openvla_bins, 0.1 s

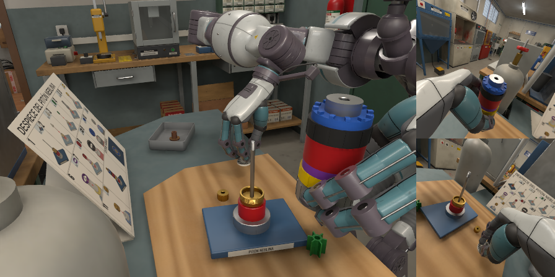R 88 31 724, 5 91 42, -87 24 -43, 5, tips 22 44 153, 33 64 154, 9 73 154. L 129 49 320, -63 50 59, 45 -39 81, 50, tips 22 -22 153, 33 -92 155, 9 -93 155. Camera 427, -4 -91 -41

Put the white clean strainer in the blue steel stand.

127 117 113 128 128 128 0 128 128 128 128 128 128 128 128 128 128 128 128 128 128 128 75 128 128 128 128 128 128 128 128 128
